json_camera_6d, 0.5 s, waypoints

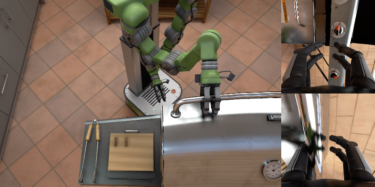R 256 63 912, 1 100 1, -4 1 -100, 8, tips 18 -13 147, 18 11 146, -18 12 147, -18 -18 148. L 147 38 1696, 24 87 -42, -4 -42 -90, 28, tips 19 22 146, 18 -22 147, -18 -22 146, -18 21 147. Base. Camera 2318, -4 -43 -90
{"right": {"position": [0.256, 0.063, 0.912], "rotation": [0.999, -0.013, -0.044, -0.044, 0.010, -0.999], "gripper": 0.008, "thumb": [0.018, -0.013, 0.147], "index": [0.018, 0.011, 0.146], "middle": [-0.018, 0.012, 0.147], "ring": [-0.018, -0.018, 0.148]}, "left": {"position": [0.147, 0.038, 1.696], "rotation": [0.969, -0.235, 0.070, -0.038, -0.424, -0.905], "gripper": 0.028, "thumb": [0.019, 0.022, 0.146], "index": [0.018, -0.022, 0.147], "middle": [-0.018, -0.022, 0.146], "ring": [-0.018, 0.021, 0.147]}, "base": [0.000, 0.000, 0.000]}

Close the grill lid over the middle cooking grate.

{"right": {"position": [0.259, 0.015, 1.030], "rotation": [0.999, -0.005, -0.043, -0.042, 0.101, -0.994], "gripper": 0.008, "thumb": [0.018, -0.012, 0.147], "index": [0.018, 0.012, 0.146], "middle": [-0.018, 0.011, 0.147], "ring": [-0.018, -0.006, 0.145]}, "left": {"position": [0.146, 0.038, 1.696], "rotation": [0.969, -0.236, 0.070, -0.039, -0.426, -0.904], "gripper": 0.028, "thumb": [0.019, 0.023, 0.146], "index": [0.018, -0.022, 0.147], "middle": [-0.018, -0.021, 0.146], "ring": [-0.018, 0.021, 0.146]}, "base": [0.000, 0.000, 0.000]}
